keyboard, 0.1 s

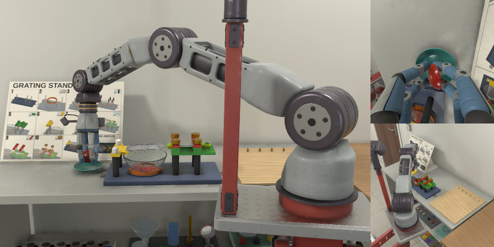R -315 401 1232, 1 98 -21, -2 21 98, 2, tips 18 -11 146, 18 8 145, -18 8 145, -18 -9 145. Base. Camera 1281, 0 22 97, 100 0 0

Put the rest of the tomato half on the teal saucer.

> a1 f3 x2
